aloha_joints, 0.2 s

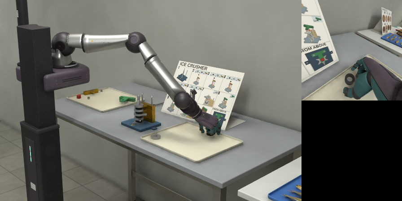R joints 52 87 -25 51 -77 -35 117, 475 -580 20, 39 22 -89, 49 -87 0, 38, tips 15 10 124, 15 83 125, 6 43 74, -10 40 66, -21 39 60. Torso joints 860. Base. Camera -1142 -1862 813, 66 69 -30, 72 -69 0
[0.911, 1.521, -0.444, 0.889, -1.348, -0.611, 2.050, 0.39, 0.015, 0.010, 0.124, 0.015, 0.083, 0.125, 0.006, 0.043, 0.074, -0.010, 0.040, 0.066, -0.021, 0.039, 0.060, 0.860, 0.000, 0.000, 0.000]

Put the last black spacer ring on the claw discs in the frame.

[0.912, 1.527, -0.442, 0.884, -1.344, -0.609, 2.046, 0.39, 0.015, 0.010, 0.124, 0.015, 0.083, 0.125, 0.006, 0.043, 0.074, -0.010, 0.040, 0.066, -0.021, 0.039, 0.059, 0.860, 0.000, 0.000, 0.000]
